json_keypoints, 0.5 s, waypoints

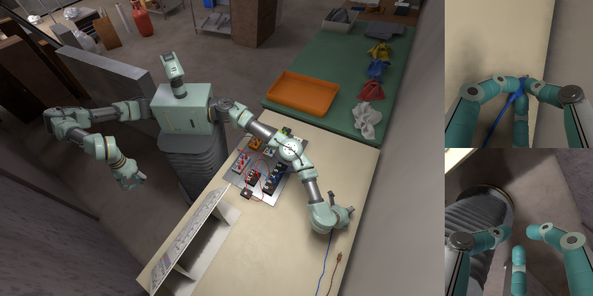R 437 -119 227, 0 0 -100, 0 -100 0, 23, tips 0 -19 146, 17 9 147, -17 10 147. L 422 773 15, -36 66 -66, -33 58 75, 9, tips 0 15 147, 12 0 144, -10 -2 143. Base. Camera 762 361 947, -58 -16 -80, -13 99 -10
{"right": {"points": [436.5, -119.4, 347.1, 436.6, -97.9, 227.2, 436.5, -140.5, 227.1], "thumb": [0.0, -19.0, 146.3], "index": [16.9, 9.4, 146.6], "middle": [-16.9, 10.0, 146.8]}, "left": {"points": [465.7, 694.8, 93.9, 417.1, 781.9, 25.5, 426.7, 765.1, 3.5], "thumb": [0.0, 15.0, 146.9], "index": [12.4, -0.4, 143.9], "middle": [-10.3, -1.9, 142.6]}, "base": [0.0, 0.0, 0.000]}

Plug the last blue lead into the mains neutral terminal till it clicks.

{"right": {"points": [436.5, -119.3, 347.1, 436.6, -97.8, 227.2, 436.5, -140.5, 227.1], "index": [17.0, 9.4, 146.5], "middle": [-16.6, 9.8, 146.7]}, "left": {"points": [465.6, 694.8, 242.8, 418.6, 779.2, 170.9, 425.1, 767.7, 155.9], "thumb": [0.0, 13.9, 146.5], "index": [-3.7, 0.2, 136.0], "middle": [3.6, 1.1, 134.7]}, "base": [0.1, 0.0, 0.000]}
